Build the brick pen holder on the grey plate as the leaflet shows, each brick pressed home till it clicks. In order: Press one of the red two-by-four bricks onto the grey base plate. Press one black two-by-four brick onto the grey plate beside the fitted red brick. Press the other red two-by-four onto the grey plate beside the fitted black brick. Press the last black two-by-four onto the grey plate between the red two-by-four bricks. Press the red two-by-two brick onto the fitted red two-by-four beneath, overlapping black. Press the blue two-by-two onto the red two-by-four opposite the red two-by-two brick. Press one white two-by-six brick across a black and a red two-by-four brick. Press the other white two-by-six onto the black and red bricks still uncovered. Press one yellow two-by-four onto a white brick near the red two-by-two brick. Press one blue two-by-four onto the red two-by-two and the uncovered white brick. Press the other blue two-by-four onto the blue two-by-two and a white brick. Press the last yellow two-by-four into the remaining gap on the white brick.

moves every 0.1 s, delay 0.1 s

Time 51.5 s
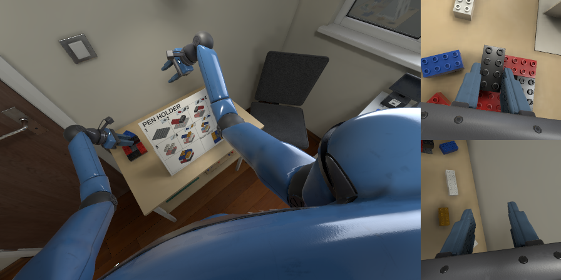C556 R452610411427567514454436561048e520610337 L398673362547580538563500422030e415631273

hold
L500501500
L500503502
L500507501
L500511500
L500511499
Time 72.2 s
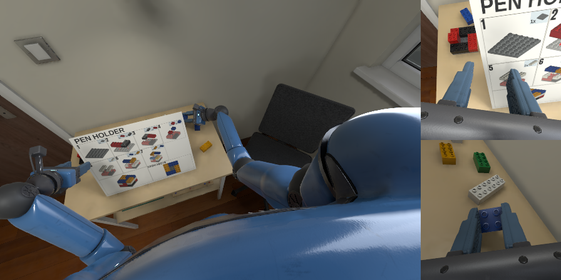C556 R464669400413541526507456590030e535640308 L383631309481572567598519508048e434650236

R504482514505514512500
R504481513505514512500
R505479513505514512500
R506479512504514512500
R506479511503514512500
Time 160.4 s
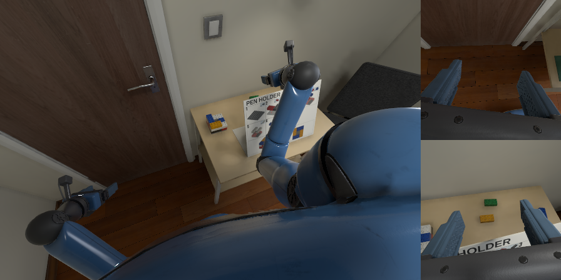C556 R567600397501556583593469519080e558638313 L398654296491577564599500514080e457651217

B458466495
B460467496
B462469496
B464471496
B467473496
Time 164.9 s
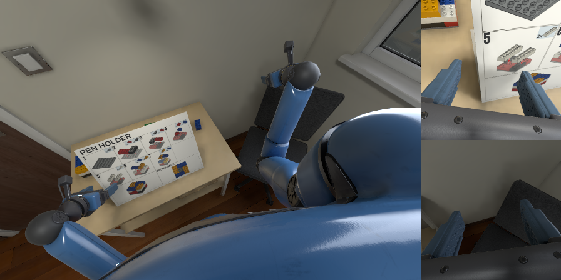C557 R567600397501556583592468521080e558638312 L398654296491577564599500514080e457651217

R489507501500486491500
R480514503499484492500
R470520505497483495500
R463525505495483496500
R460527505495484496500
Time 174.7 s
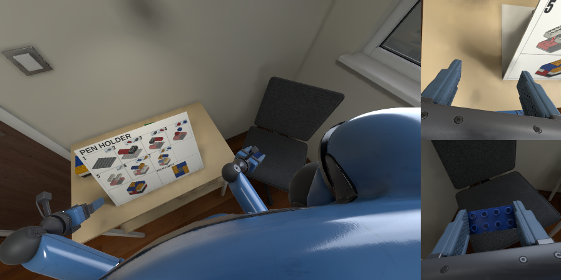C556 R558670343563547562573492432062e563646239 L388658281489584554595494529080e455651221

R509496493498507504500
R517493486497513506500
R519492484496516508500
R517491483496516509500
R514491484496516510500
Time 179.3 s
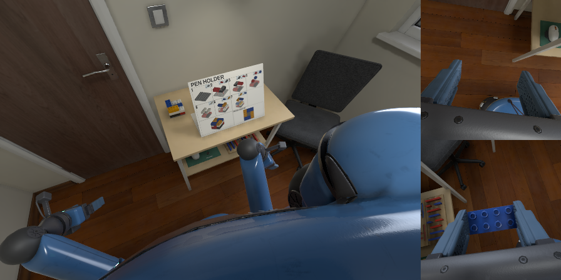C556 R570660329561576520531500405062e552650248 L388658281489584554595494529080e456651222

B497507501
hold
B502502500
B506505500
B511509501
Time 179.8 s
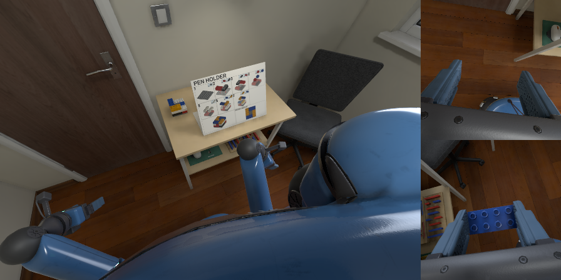C556 R570660329561577520531500405062e551650247 L387658281489584554595494529080e455651221

B516512502
B520516502
B524520502
B528522502
B532524503
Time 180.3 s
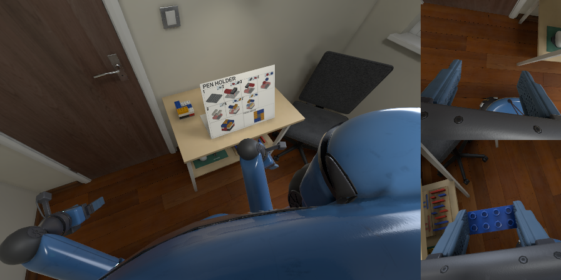C556 R570660329561577520531500405062e553650247 L388658281489584554595494529080e457651220

B534527504
B537529504
B540531504
B542533504
B543534504
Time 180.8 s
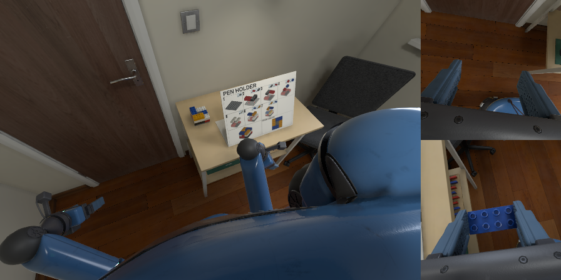C556 R570660329561577520531500405062e554650246 L388658281489584554595494529080e458651220

B544535504
B546536504
B546536505
B545535505
B544535504
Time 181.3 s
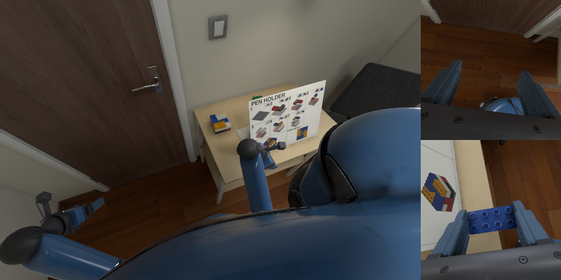C556 R570660329561576520531500405062e554650246 L388658281489584554595494529080e458651219

B544534504
B542533504
B540531504
B537529504
B535527504
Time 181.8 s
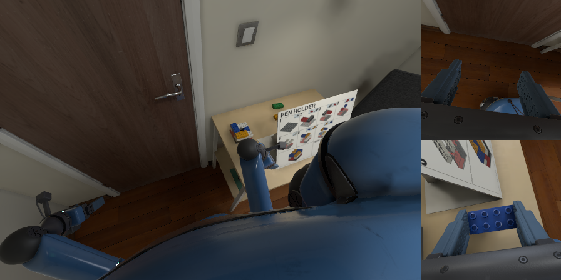C557 R570660329561576520531500405062e554650246 L388658281489584554595494529080e458651220

B531525503
B528522502
B524519502
B520515502
B516512502
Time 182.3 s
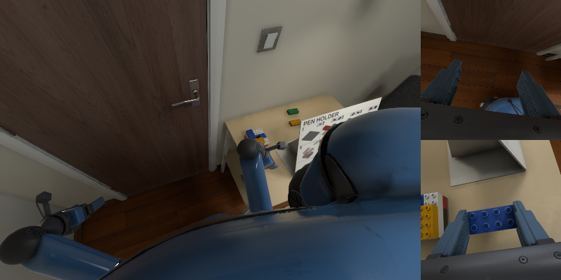C557 R570660329561576520531500405062e553650247 L388658281489584553595493529080e457651220

B511509501
B507505501
hold
hold
R502500502
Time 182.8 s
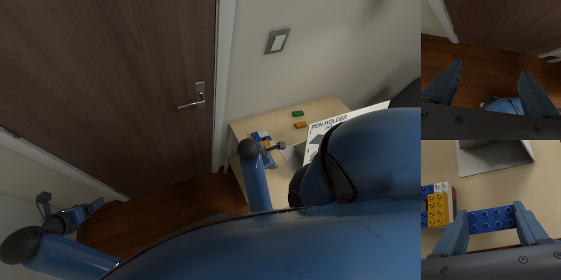C557 R570660329561576520531500405062e552650247 L388658281489584554595493529080e456651221

R506501517
R510501533
R512502540
R513502541
R514501540
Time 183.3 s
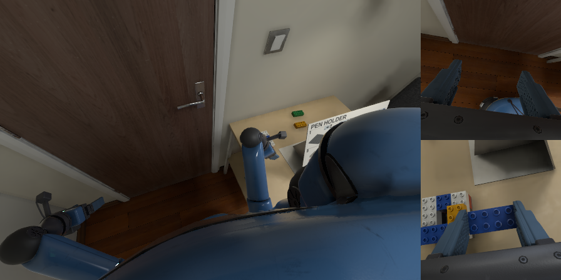C557 R575661343561577519531499405062e548652258 L388658281489584554595494529080e456651221

R514501539501500500500
R513502539
R512502537500500500500
R507503523
R502505508
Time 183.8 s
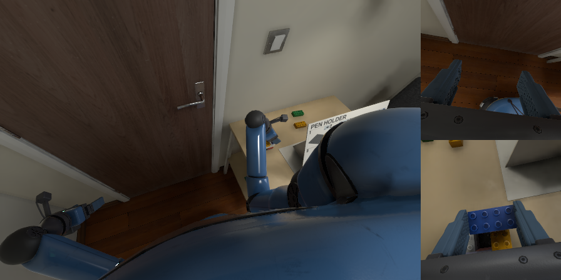C556 R582662364561577519530499405062e547651279 L388658281489584554595494529080e455651221

hold
hold
R499500499
hold
hold
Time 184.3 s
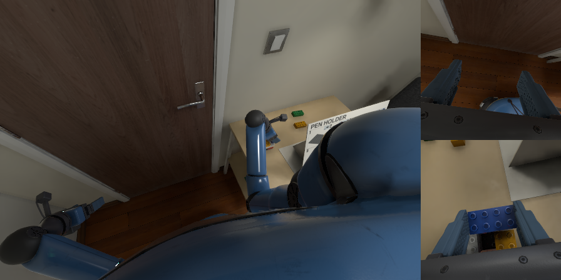C556 R582664364561577520531500405062e547651280 L388658281489584554595494529080e455651221

hold
R501501500500501500500
R501504501
R500509502
R499512501
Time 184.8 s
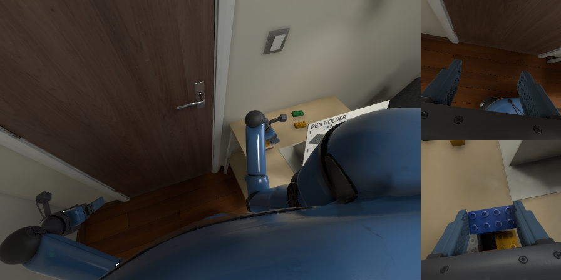C556 R582665365562577519530500405062e547651280 L388658281489584554595494529080e455651221

R499510499
R499507499
R500505500
R500505500
R500509500500500501500
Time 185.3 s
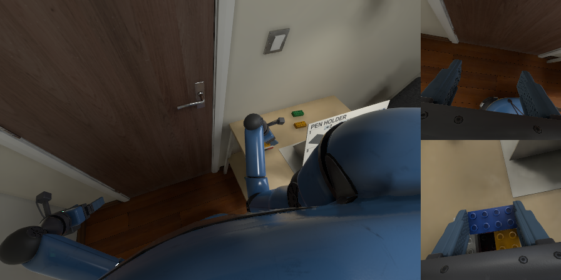C556 R582670365561577519530500404062e547651278 L388658281489584554595494529080e455651221

R500514500500500502500
R500517500
R500517500498500503500
hold
R501517500
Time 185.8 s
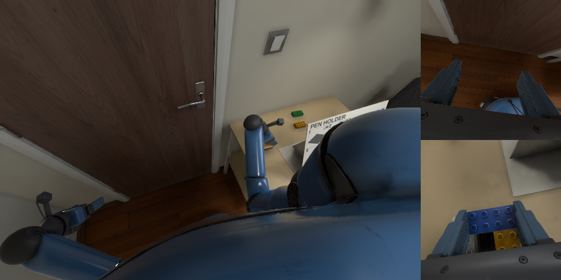C556 R582671366561577519530500404062e547651279 L388658282489584554595493529080e456651222

hold
hold
R501508500499500501500
R501501500500501500511
R501500500
hold
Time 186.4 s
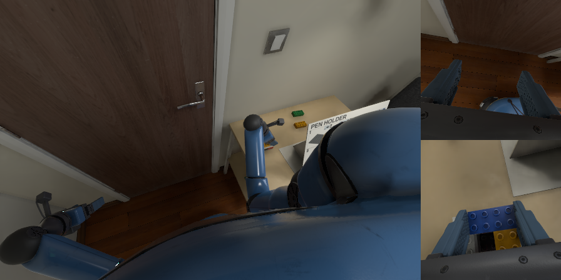C557 R581671365562577519529500404062e547651278 L388658281489584554595494529080e455651221

hold
hold
hold
R500498500
R500486500
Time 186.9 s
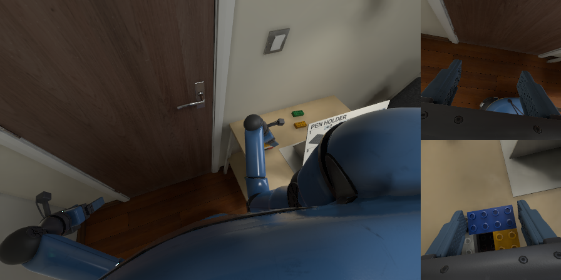C556 R582671365561577519529500404073e547651278 L388658281489584554595494529080e455651221

R503475502501500500475
R517473512502503500500
R532477522502506499500
R542487528502506498500
R545496529502505498500
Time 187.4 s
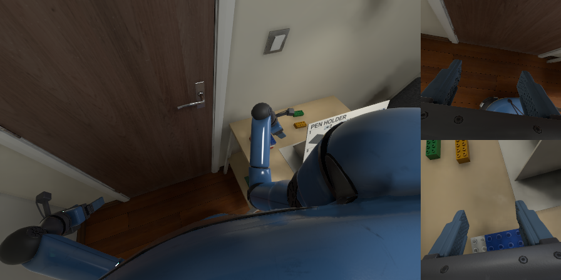C556 R591659372563576517523503403061e548649287 L388658281489584554595494529080e455651221

R546502529502503498500
R546506528501502497500
R545510528
R544513528500500498500
R543517527499499499500
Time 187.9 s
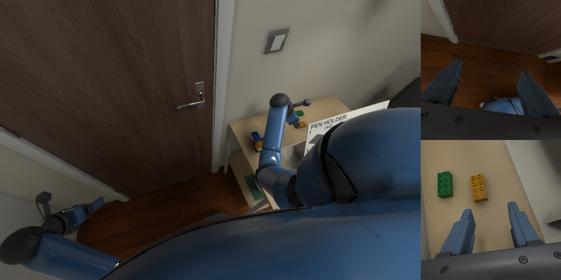C556 R617662387567573515518503402048e557643303 L388658281489584554595494529080e455651221

R539522525498497500500
R529524518498497500500
R516524510499497500500
R506515504
R501505501
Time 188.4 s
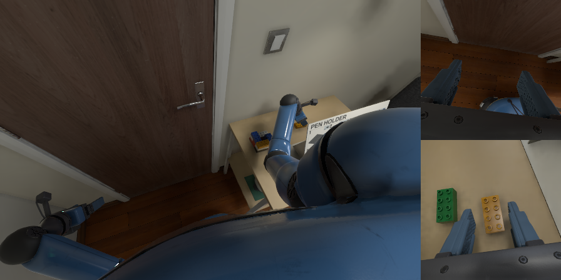C557 R632674397566573515522500402048e565636313 L388658281489584554595494529080e455651221

hold
hold
hold
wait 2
R499500501
hold
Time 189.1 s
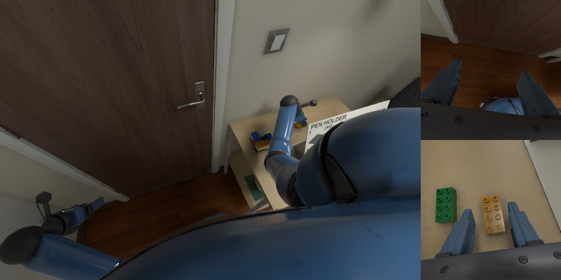C556 R633674397566573515522500403048e565636313 L388658281489584554595494529080e455651221

R500500500
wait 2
R501507499
R502515499
R501518499
R500515500
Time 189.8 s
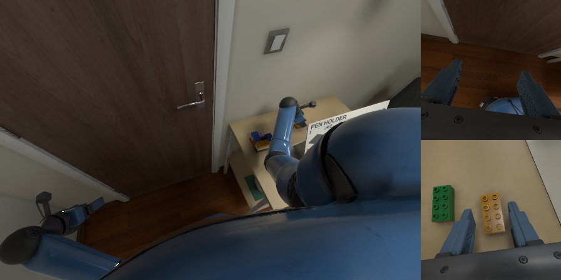C556 R633677397566573515522500403048e565636313 L388658281489584554595494529080e455651221

R500509500
hold
hold
R500500500500500500460
R500500500500500500460
R500500500500500500460
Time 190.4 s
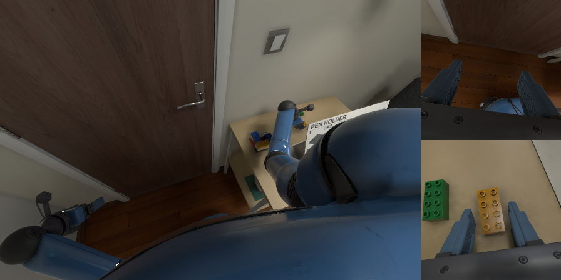C556 R633682397566573515522500403048e565636313 L388658281489584554595494529080e455651221

R500500500500500500460
R500500500500500500469
hold
R500498499
R499488499
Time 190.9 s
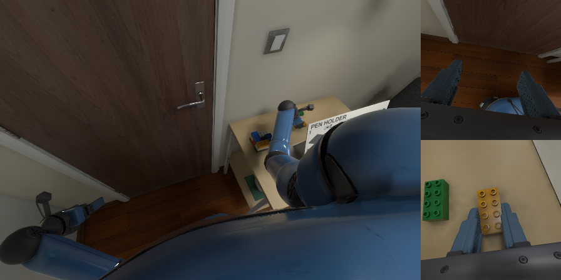C556 R633682397566573515522500403030e565636313 L388658281489584554595494529080e455651221

R496477499
R483472495502500499500
R468473490503499499500
R459477487503499499500
R456481486503499500500
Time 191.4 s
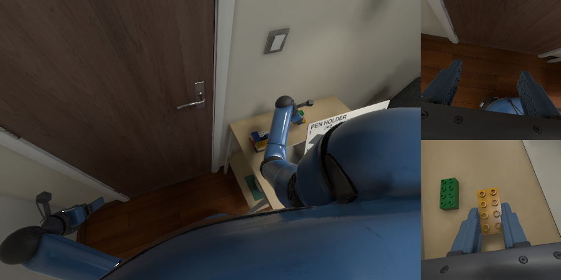C556 R623669394567572518524503403030e561639309 L388658281489584554595494529080e455651221

R454485486502498501500
R453487486501497501500
R453489486500497501500
R452490485500498501500
R452491484499498502500
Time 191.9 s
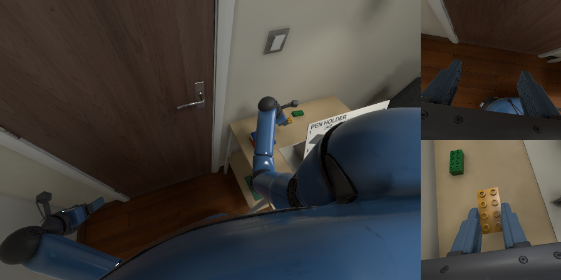C556 R598662386565572524528506404030e552645298 L388658281489584554595494529080e455651221

R452492483497499502500
R453495480495501502500
R457499478494502501500
R470506483497501499500
R483511490499498497500
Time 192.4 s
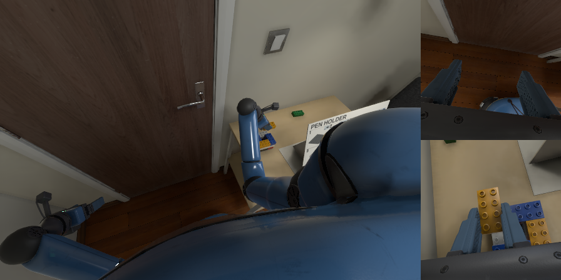C556 R574659376563575519528501404030e545648293 L388658281489584554595494529080e455651221

R493512495500498497500
R498509498
hold
hold
hold
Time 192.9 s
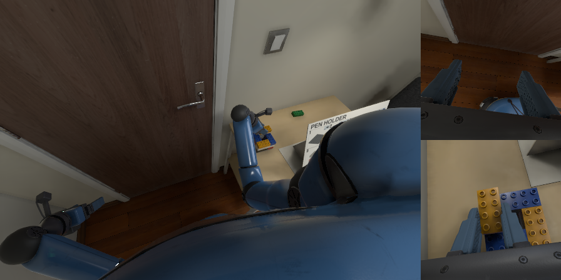C556 R571664374565573520530500404030e543649288 L388658281489584554595494529080e455651221

R500500500
hold
R501501502
R501504503
R501508501
R500511499
R500510499
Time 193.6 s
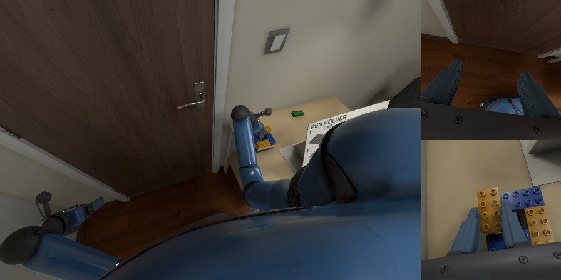C556 R571666375565573520529500404030e544649288 L388658281489584554595494529080e455651221

R500507499
R500505500
R500506500
R500510500500501502500
R500515500499500504500
